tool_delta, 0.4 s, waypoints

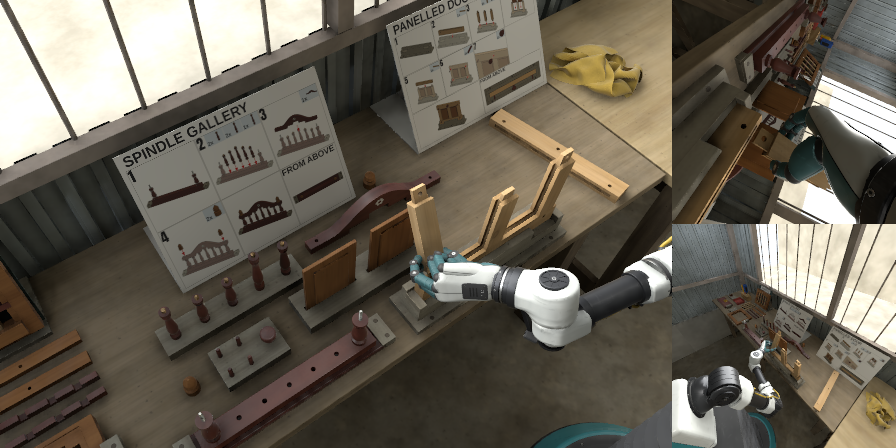R 167 903 557, -35 36 87, -92 6 -40, 35, tips 15 20 124, 24 70 125, 7 70 125, -10 43 55, -22 42 50. Base. Camera 1051, 0 82 58, 100 0 0

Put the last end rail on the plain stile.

R506500505494495500485t502523495i499488497m499488496r500499500l500500500
